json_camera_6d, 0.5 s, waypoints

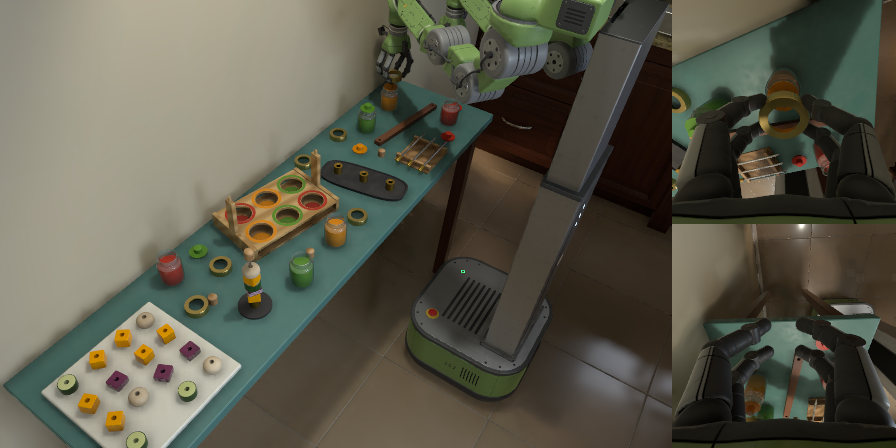R 395 -599 2033, -3 71 71, 81 43 -40, 26, tips 18 -21 147, 18 21 146, -18 21 146, -18 -21 146. L 194 -507 1935, -3 71 70, 82 -38 42, 35, tips 20 25 145, 18 -26 145, -18 -29 146, -18 29 146. Base. Camera 1131, 3 -71 -70
{"right": {"position": [0.395, -0.599, 2.033], "rotation": [0.585, -0.563, 0.584, 0.811, 0.428, -0.399], "gripper": 0.026, "thumb": [0.018, -0.021, 0.147], "index": [0.018, 0.021, 0.146], "middle": [-0.018, 0.021, 0.146], "ring": [-0.018, -0.021, 0.146]}, "left": {"position": [0.194, -0.507, 1.935], "rotation": [-0.565, -0.591, 0.576, 0.824, -0.381, 0.419], "gripper": 0.035, "thumb": [0.020, 0.025, 0.145], "index": [0.018, -0.026, 0.145], "middle": [-0.018, -0.029, 0.146], "ring": [-0.018, 0.029, 0.146]}, "base": [0.000, 0.000, 0.000]}

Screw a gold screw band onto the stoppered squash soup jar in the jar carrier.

{"right": {"position": [0.394, -0.599, 2.033], "rotation": [0.585, -0.563, 0.584, 0.811, 0.429, -0.399], "gripper": 0.027, "thumb": [0.018, -0.021, 0.147], "index": [0.018, 0.021, 0.146], "middle": [-0.018, 0.021, 0.146], "ring": [-0.018, -0.020, 0.146]}, "left": {"position": [0.187, -0.485, 1.964], "rotation": [-0.565, -0.591, 0.576, 0.825, -0.381, 0.418], "gripper": 0.020, "thumb": [0.017, -0.003, 0.133], "index": [0.021, 0.018, 0.122], "middle": [-0.015, 0.018, 0.120], "ring": [-0.015, -0.018, 0.121]}, "base": [0.000, 0.000, 0.000]}
